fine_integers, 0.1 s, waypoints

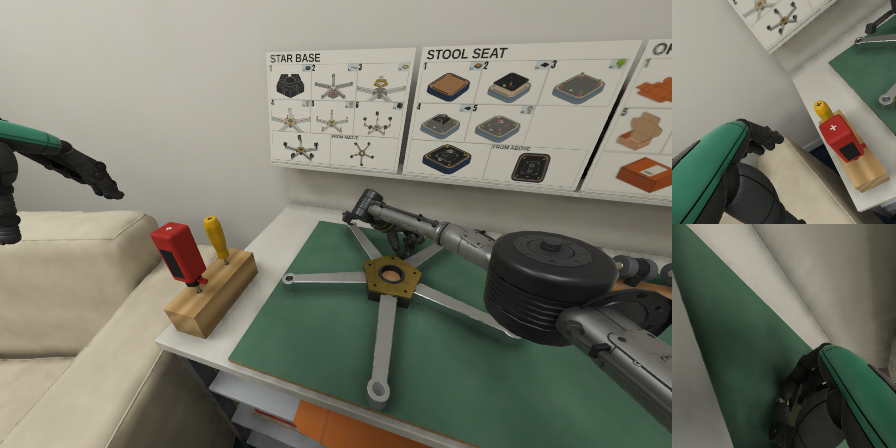R 678 -207 14, -30 -38 -87, 73 -68 4, 0, tips 18 35 106, 19 56 108, 6 44 67, -10 41 60, -22 40 55. L 458 363 285, 0 -1 -100, -98 20 0, 96, tips 15 12 123, 21 -106 124, 4 -106 125, -13 -107 122, -28 -104 102. Base. Head 0 20. Camera 193 0 433, 84 0 -54, 0 -100 0
67834,-20669,1360,25989,11218,-6448,0,1783,3508,10641,1859,5584,10781,635,4410,6703,-988,4106,6016,-2185,3988,5470,45754,36296,28491,19858,-24227,61,9600,1510,1202,12308,2108,-10566,12423,399,-10620,12530,-1253,-10690,12154,-2807,-10439,10220,0,0,0,15,3519

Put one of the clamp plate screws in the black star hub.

68334,-20168,1360,25689,12027,-6066,72,1826,3724,10534,1859,5383,10680,632,4421,6730,-997,4107,6021,-2076,3992,5321,45690,36256,28472,19949,-24143,32,9600,1510,1202,12308,2108,-10566,12423,399,-10620,12530,-1253,-10690,12154,-2808,-10439,10220,0,-3,3,91,3505
